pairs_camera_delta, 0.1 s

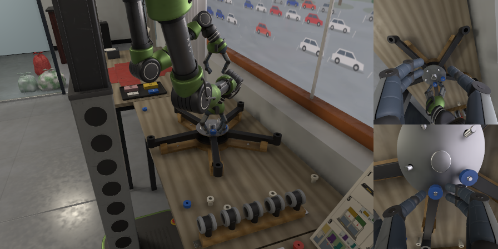R 119 25 1232, 2 86 50, 97 -14 20, 37, tips 0 -27 145, 12 27 146, -12 27 146. L 143 -260 1332, 3 86 50, 98 8 -20, 47, tips 0 32 146, 12 -31 146, -12 -32 146. Base. Camera 740, -3 -86 -50

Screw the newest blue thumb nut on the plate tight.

R: position x=+0 y=+0 z=+0 rotation rx=-0.1 ry=+0.1 rz=+0.1 grip=-3 thumb thumb_x=+0 thumb_y=+4 thumb_z=+0 index index_x=+0 index_y=-4 index_z=+0 middle middle_x=+0 middle_y=-4 middle_z=+0 | L: position x=+0 y=+0 z=+0 rotation rx=+0.0 ry=+0.0 rz=+0.1 thumb thumb_x=+0 thumb_y=+0 thumb_z=+0 index index_x=+0 index_y=+0 index_z=+0 middle middle_x=+0 middle_y=+0 middle_z=+0 | base forward=+0 left=+0 turn_left=+0.0
